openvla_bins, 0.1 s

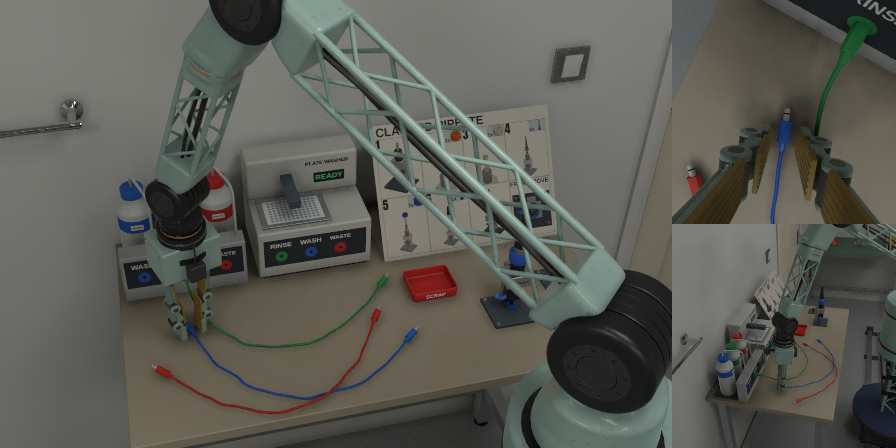R -291 199 1730, -4 76 65, 83 -33 44, 30. Camera 1230, 0 -80 -60

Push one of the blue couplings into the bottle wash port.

128 128 128 128 128 128 43
